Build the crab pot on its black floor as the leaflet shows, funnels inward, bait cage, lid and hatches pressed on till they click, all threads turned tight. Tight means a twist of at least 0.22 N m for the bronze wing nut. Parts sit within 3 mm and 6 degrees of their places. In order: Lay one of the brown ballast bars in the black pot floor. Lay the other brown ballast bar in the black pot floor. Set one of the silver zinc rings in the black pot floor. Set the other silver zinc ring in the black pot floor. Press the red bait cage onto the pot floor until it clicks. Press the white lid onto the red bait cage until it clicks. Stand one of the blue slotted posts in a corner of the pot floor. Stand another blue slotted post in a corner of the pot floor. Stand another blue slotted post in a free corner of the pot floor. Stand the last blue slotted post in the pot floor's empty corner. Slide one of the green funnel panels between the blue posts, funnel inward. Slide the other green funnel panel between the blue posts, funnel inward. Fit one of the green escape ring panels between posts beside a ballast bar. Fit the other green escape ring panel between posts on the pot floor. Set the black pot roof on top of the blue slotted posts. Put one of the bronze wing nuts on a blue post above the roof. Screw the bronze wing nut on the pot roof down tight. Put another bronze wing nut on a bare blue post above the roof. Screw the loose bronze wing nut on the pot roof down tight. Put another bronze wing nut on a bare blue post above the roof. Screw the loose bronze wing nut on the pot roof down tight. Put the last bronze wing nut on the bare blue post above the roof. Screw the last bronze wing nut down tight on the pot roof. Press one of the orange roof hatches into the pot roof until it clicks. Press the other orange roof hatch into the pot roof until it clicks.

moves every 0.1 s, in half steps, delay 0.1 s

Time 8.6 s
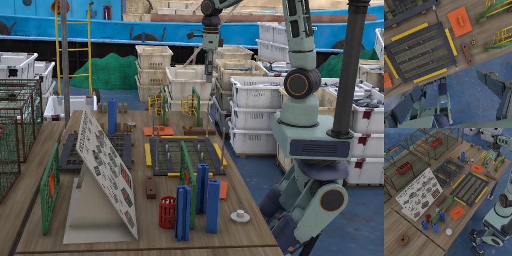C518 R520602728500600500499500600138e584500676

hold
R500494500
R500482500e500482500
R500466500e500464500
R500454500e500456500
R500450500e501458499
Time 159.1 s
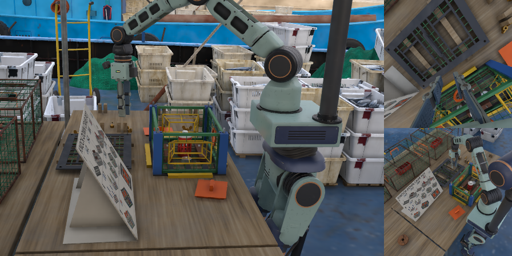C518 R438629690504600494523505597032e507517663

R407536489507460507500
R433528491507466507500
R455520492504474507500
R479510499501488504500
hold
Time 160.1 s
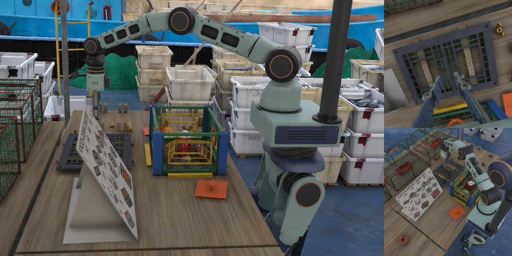C518 R416639687501600500488500599032e495540662

R499554501
R499554501
R500550500
R500540500
R500528500501500501468
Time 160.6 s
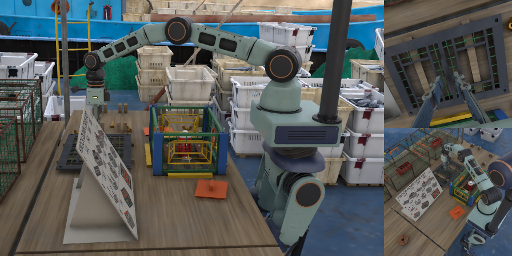C518 R416652687501600500488500599032e492549663

R500514500
R500506500500500500500
hold
hold
hold
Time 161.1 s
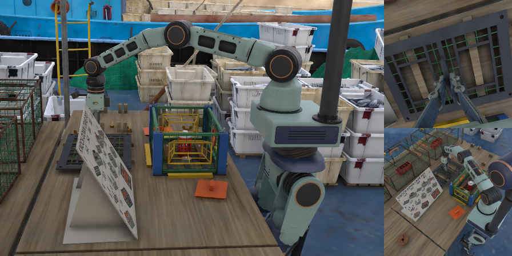C518 R416656687501600500488500599011e492551663

hold
R500482500
R503458500
R506424503
R514398506500498500500
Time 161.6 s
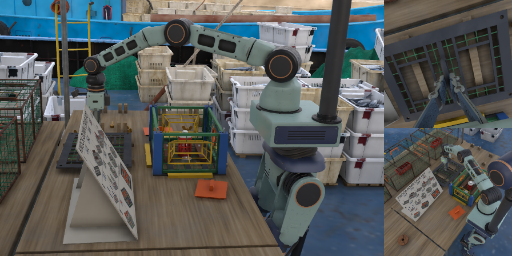C518 R416653687501600500488500599011e493548663

R527388510
R538386510500498500500
R551390511500498500500
R558396509500496500500
R572406509
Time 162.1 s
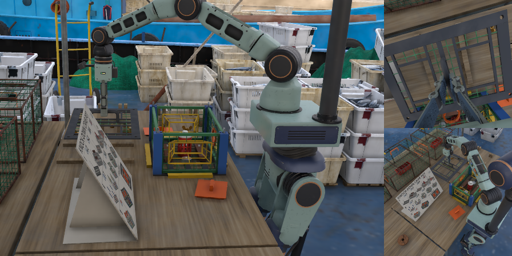C518 R424626690500600500486500599011e502525662

R584416509
R598432509
R605450508
R612468503
R615480500
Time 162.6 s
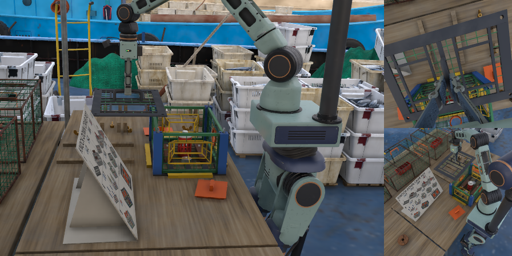C518 R450606692500600500485499599011e526497659

R617492498500502497500
R616498499500504497500
R616506499
R613512496499502499500
R603518495
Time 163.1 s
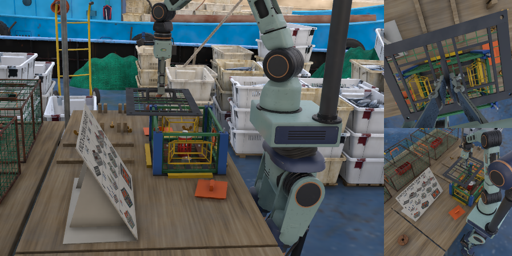C518 R479606691499600501487499599011e542486655

R586520495500502497500
R559520497
R538516498
R518506498499502499500
hold
